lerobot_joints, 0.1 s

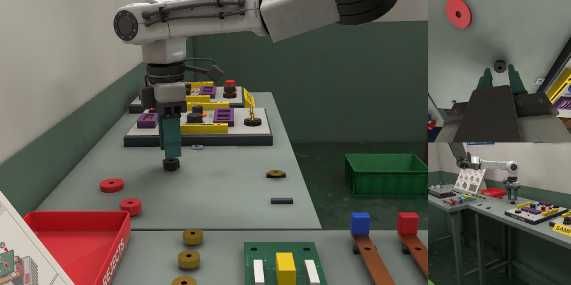R joints -53 50 90 81 -50 -84 -45, 793 6 46, 0 0 -100, 25 -97 0, 38. Torso joints 567. Base. Camera 734 823 310, -3 -95 -30, -100 3 -3
{"j1.pos": -52.5, "j2.pos": 49.8, "j3.pos": 90.1, "j4.pos": 80.9, "j5.pos": -50.3, "j6.pos": -84.3, "j7.pos": -44.8, "grip.pos": 40, "t1.pos": 566.8, "forward.pos": 0.0, "left.pos": 0.0, "turn_left.pos": 0.0}

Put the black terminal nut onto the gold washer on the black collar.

{"j1.pos": -52.1, "j2.pos": 49.1, "j3.pos": 90.1, "j4.pos": 79.4, "j5.pos": -49.7, "j6.pos": -83.2, "j7.pos": -44.2, "grip.pos": 40, "t1.pos": 566.7, "forward.pos": 0.1, "left.pos": 0.0, "turn_left.pos": 0.0}
